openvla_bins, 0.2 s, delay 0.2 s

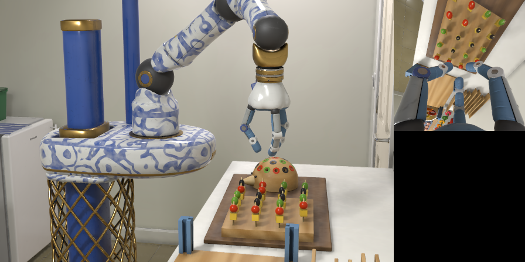R 158 35 1311, 1 97 26, 96 6 -29, 30, tips 0 -23 146, 20 12 146, -20 11 146. Base. Camera 503, -1 -98 -20

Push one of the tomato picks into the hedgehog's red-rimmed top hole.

133 148 117 131 155 128 55 128 128 128 128 128 128 128 128 128 128 128 128
